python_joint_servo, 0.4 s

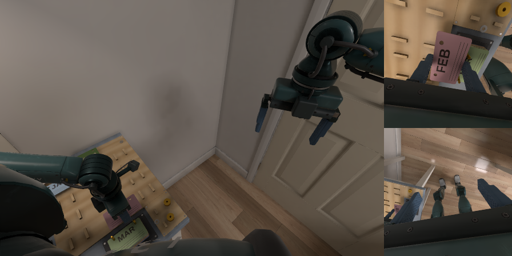R joints 97 25 -86 93 -83 97 -111, 463 -74 335, 0 0 -100, 0 -100 0, 110. L joints 23 80 -65 134 -128 69 29, 246 306 80, 1 0 -100, -49 -87 -1, 57. Torso joints 500. Base. Head 20 43. Camera 107 29 628, 69 25 -68, 34 -94 0
right.servo_j([1.688, 0.442, -1.493, 1.629, -1.457, 1.692, -1.944])
right.gripper.move(0.110)
left.servo_j([0.409, 1.396, -1.132, 2.334, -2.228, 1.205, 0.511])
left.gripper.move(0.057)
torso.move(0.500)
base.move(0.000, 0.000, 0.000)
head.move(0.352, 0.751)

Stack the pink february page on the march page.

left.servo_j([0.324, 1.324, -1.195, 2.465, -2.422, 1.287, 0.703])
left.gripper.move(0.049)
head.move(0.349, 0.750)
